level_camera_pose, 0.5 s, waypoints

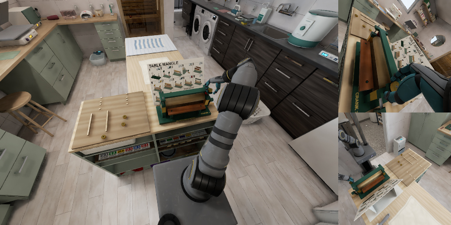R 254 472 536, -1 100 0, -80 -1 60, 31, tips 14 19 104, 18 60 105, 4 65 106. Base. Head -13 52. Camera 685, 0 79 62, 100 0 0
R563618384499600500420499560031t500500500i500500500m500500500 B500500500 E500500

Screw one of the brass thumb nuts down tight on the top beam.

R563618388500600500420499560027t499500500i500499500m499494498 B500499500
